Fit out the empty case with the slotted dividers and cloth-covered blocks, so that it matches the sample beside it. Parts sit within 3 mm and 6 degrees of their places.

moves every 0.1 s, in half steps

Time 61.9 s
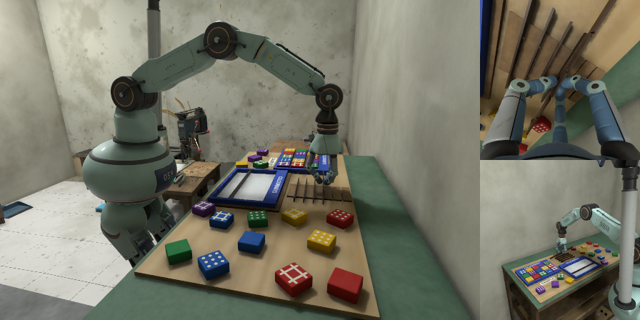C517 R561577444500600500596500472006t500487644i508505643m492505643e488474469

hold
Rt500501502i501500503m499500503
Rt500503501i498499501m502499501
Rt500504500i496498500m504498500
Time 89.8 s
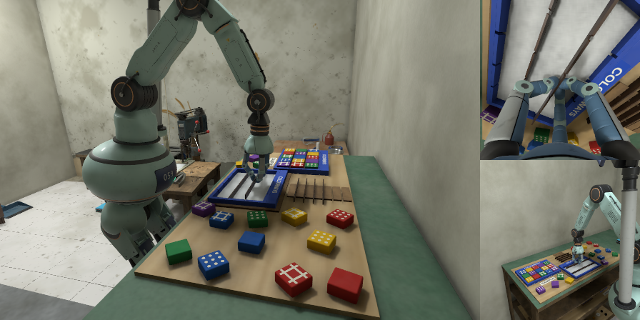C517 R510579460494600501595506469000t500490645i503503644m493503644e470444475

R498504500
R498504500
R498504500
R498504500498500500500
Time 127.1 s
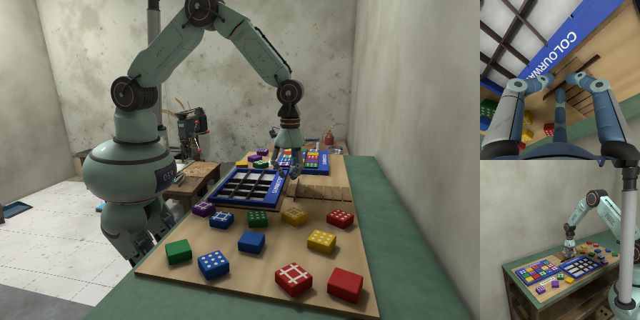C517 R536574452499600500600501493022t500481646i517509647m484510647e476451473

R540508478500550498500
R524514488500532500500
R512518494500516500500
R504516498
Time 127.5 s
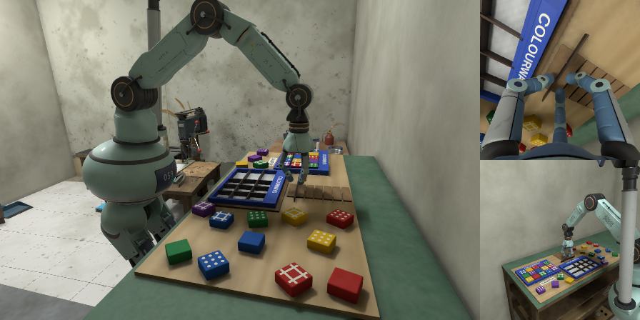C517 R541577450499600500596501472022t500481646i517509647m484510647e480457471

hold
R498502502
hold
R500500500
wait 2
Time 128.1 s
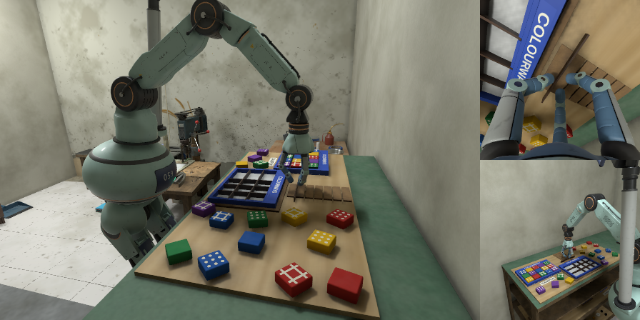C517 R541577450500600500596500473022t500481646i517509647m484510647e480457471

hold
R502512500
R502522500
R502526500
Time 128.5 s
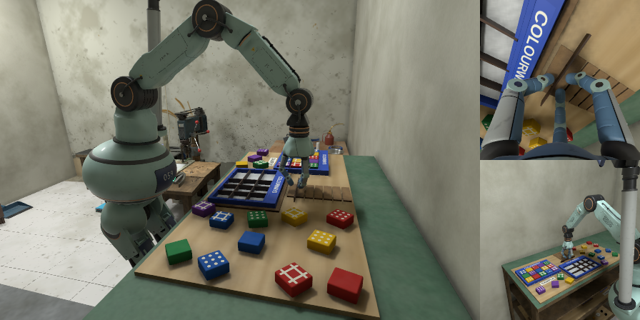C517 R541580450500600500596500473022t500481646i517509647m484510647e481459471

R502522500
R500512500
hold
hold
Rt500504501i495497500m504497500
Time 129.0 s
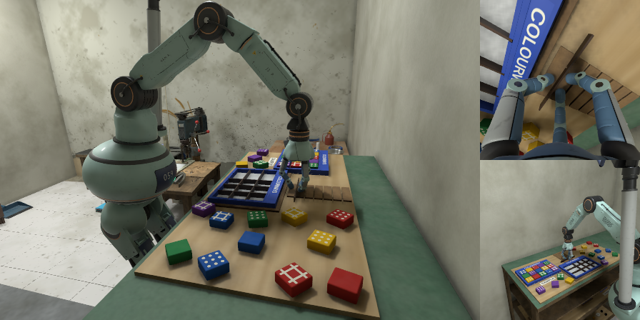C517 R542583450500600500596500473022t500481646i517509647m484510647e482461470

hold
Rt500505500i495497500m505497500
Rt500506500i495497500m505497500
Rt500506500i495497500m505497500
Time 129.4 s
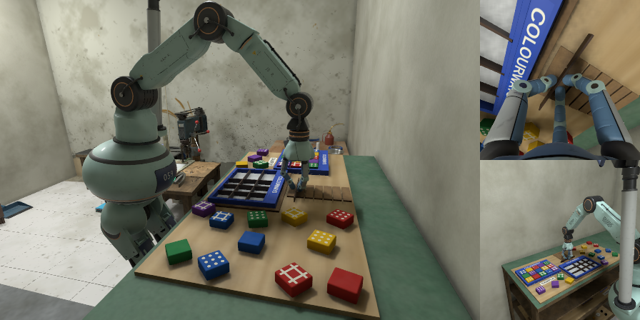C517 R542583450500600500596500473010t500487647i511506647m489507647e482461470

Rt500506500i495497500m505497500
Rt500501499i494497499m505497499
Rt500506497i493496496m506496496
Rt500516491i482489487m517489487
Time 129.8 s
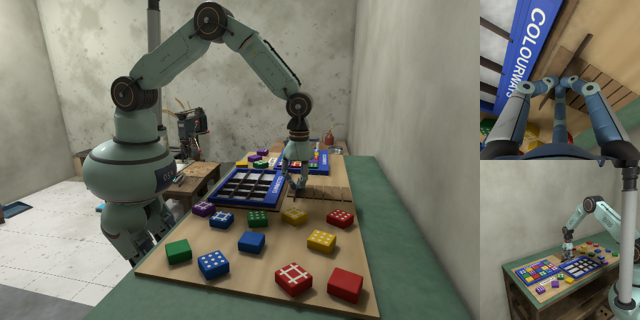C517 R542583450500600500596500473003t500489647i507505647m493505647e482461470

Rt500525484i474484477m526484477
Rt500527482i472482474m529483474
R500494500i472483474
R500486500t500525483
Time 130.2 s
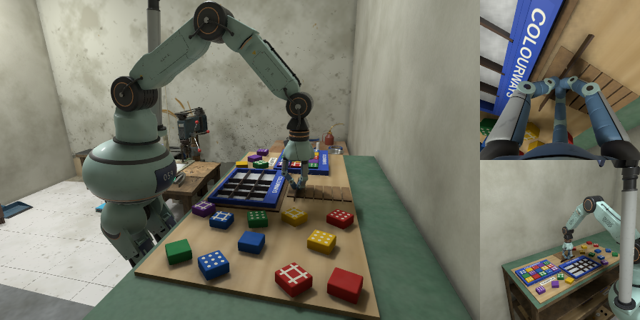C517 R541582450500600500596500473000t500491646i505504646m495504645e482460470

R500470500500498500500
R498458502500494500500
R490464510500480500500
R478476520500466500500
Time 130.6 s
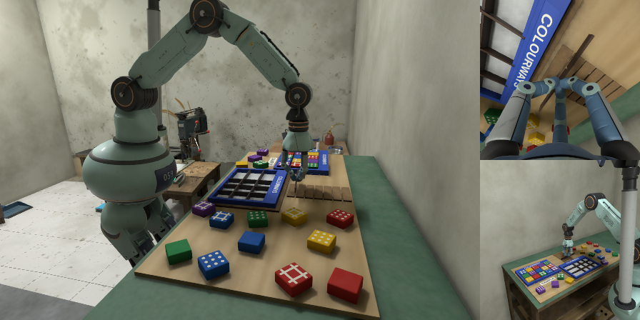C517 R541575451500600500598500480000t500491646i505504646m495504645e479455472

R468486532500454500500
R458492540500444500500
R452496546500438500500
R454498546500438500500
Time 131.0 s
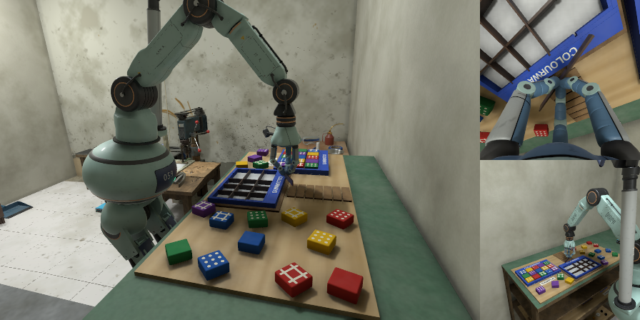C517 R532573459501600499598500520000t500491646i505504646m495504645e474448476

R454500546500438502500
R454500546500438502500
R454500544502438500500
R452500544502438500500
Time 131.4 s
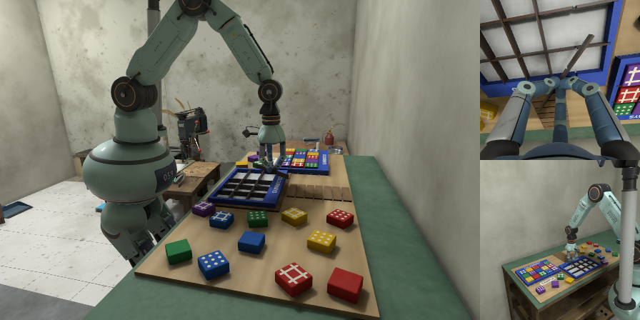C517 R522573469501600500578500563000t500491646i505504646m495504645e470442481

R454500544500440502500
R454500546500438502500
R458502542500444500500
R464506536500452500500
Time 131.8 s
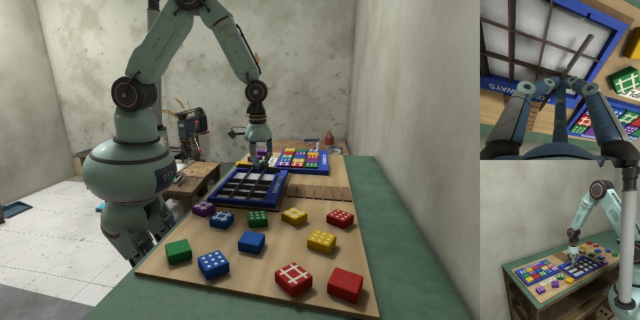C517 R512573478501600499543500590000t500491646i505504646m495504645e466437485

R476514522502468500500
R490518510502484500500
R498512502500494502500
R500506502
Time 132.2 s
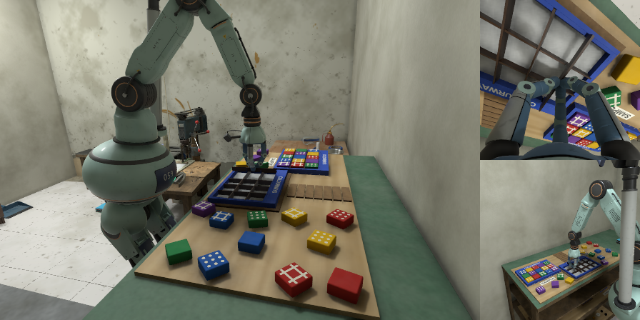C517 R508576481500600500528500596000t500491646i505504646m495504645e466438486

R500502500500500500500
hold
R500500500
hold
hold
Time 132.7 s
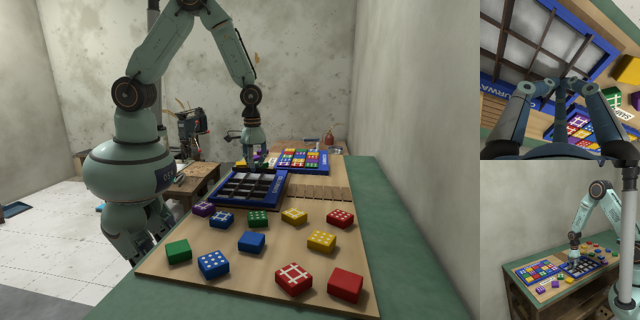C517 R508576481500600500528500596000t500491646i505504646m495504645e467438486

hold
R500502500500500502500
R502506502500500508500
R502508504500500510500
R502506502
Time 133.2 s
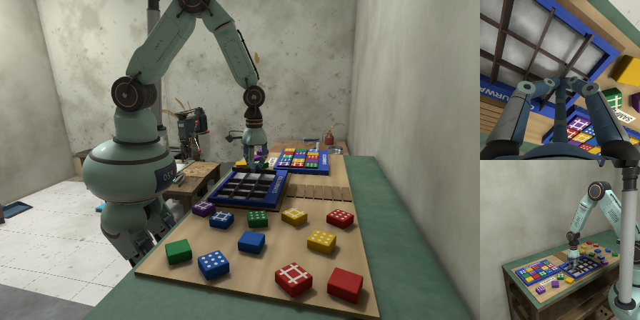C517 R508577482496600500528502596000t500491646i505504646m495504645e468439486

R500504498
hold
R500502498
R500504498
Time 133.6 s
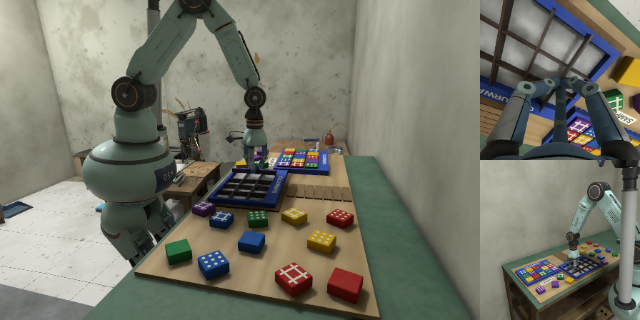C517 R508578481496600500528502596000t500492646i505504646m495504645e469440486

R500504498500500498500
R500502498498500496500
R500502500498500494500
R500504502
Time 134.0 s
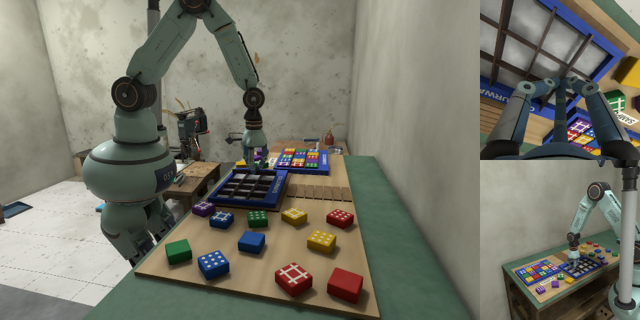C517 R509579481498600499528502596000t500492646i505504646m495504645e469440486

R500502502500500498500
R500502502
R500502504500500498500
hold
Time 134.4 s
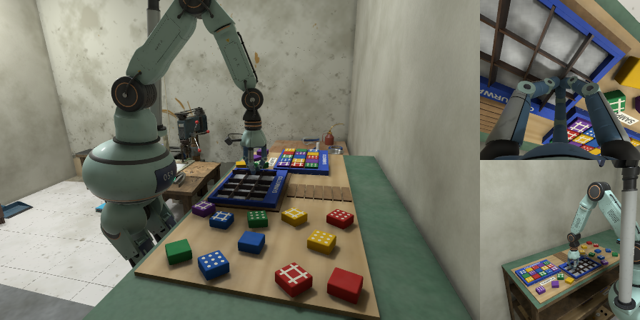C517 R509579481500600499528501596000t500491646i505504645m495504645e469440486

R500504502
R500508500
R500510500
R500510500
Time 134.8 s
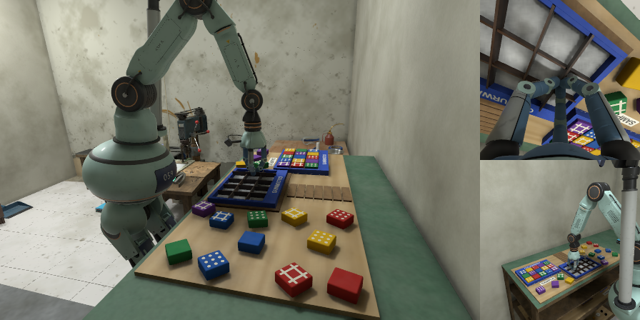C517 R508581481500600499528501596000t500491646i505504645m495504645e470441486

R500510500
R500510500
hold
hold
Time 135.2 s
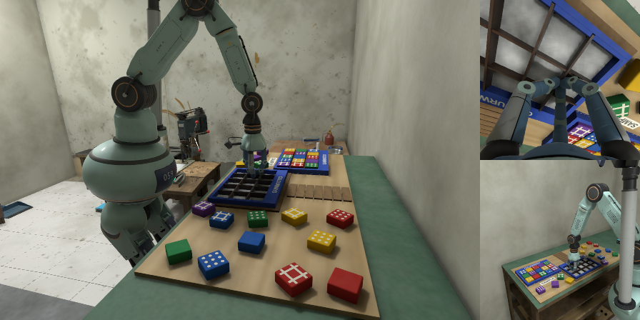C517 R508582481500600499528501596000t500491646i505504645m495504645e471442486

hold
Rt500513493i484490489m515490489
Rt500499500i499500500m501500500
Rt500498500i502501500m498501500
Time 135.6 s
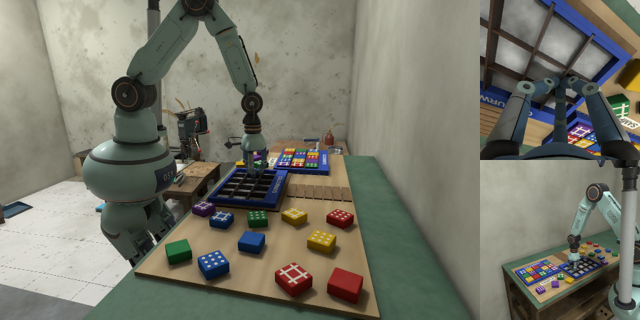C517 R508582481500600499528501596002t500489647i506505646m494505646e471442486

R500502500t500496500i503502500m497502500
Rt500492500i508504500m493504500
Rt500491499i508503500m492503500
Rt500495500m493503501
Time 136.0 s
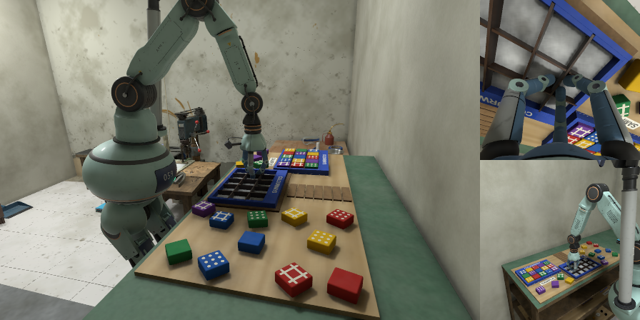C517 R508582481500600499528501596015t500481646i512508646m489508645e471442486

Rt500499500i505502501
R500490500i505502502m494502502
R500470502i506502502m494502502
R498460492i503501501
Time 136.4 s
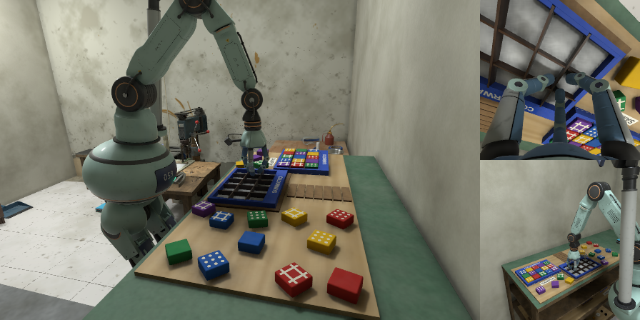C517 R508578481500600499528501596022t500481646i517510647m483510647e469440486

R492462474m499500500
R484474448500502500500i499499500m501499500
R474488424500506500500
R470496408500506500500
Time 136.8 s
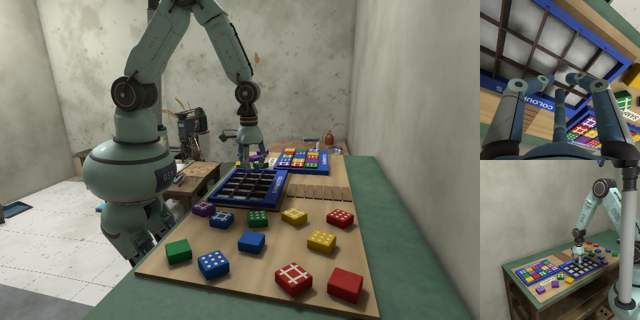C517 R504574468500600499530501595022t500481646i516509647m483509647e463436482

R468498406500504500500
R468500404500504500500
R468500404500506502500
R468500404500506502500
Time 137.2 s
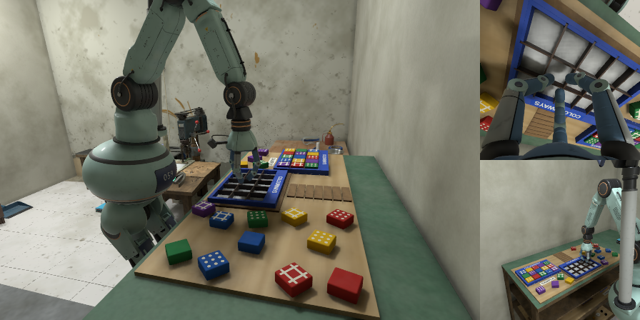C517 R498573447500600500534500594021t500481646i516509647m484509647e460436471

R470500406498504500500
R470500404498504500500
R468500404500506500500
R468500406500506500500
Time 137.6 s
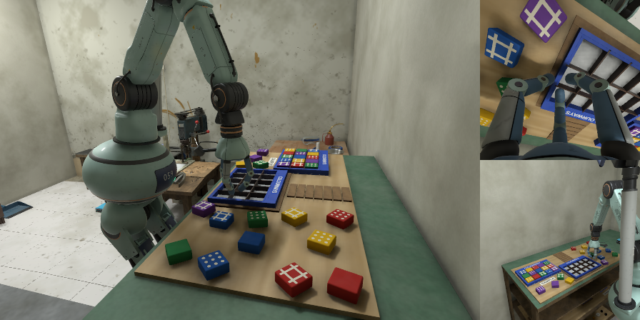C517 R491573426500600500537500593021t500481646i516509647m484509647e457438461

R468500404498504500500
R470502410498504500500
R474502416500504500500
R480506434500504500500
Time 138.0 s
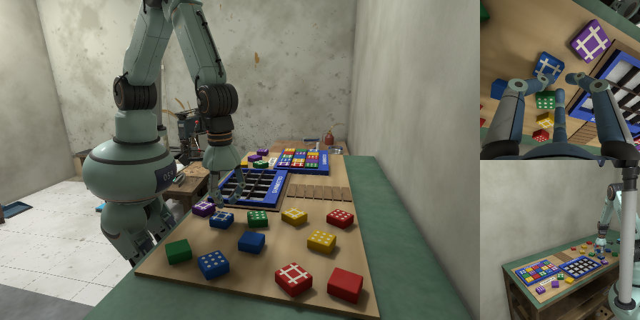C517 R485574407500600501540499592021t500481646i516509647m484509647e453442450

R488512462
R494514486
R498510496
hold
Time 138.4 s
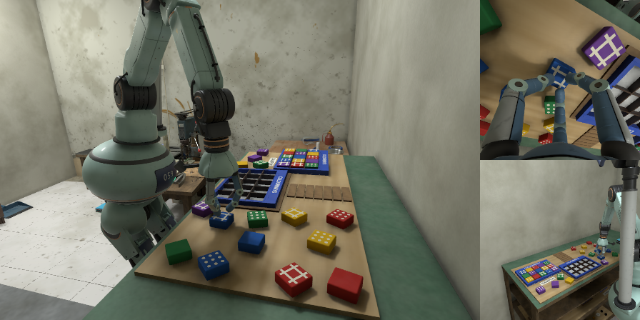C517 R484576404500600500540500591021t500481646i516509647m484509647e453445447

hold
hold
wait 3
Rt500488500i510506499m490506499
Rt500478500i519511499m481511499
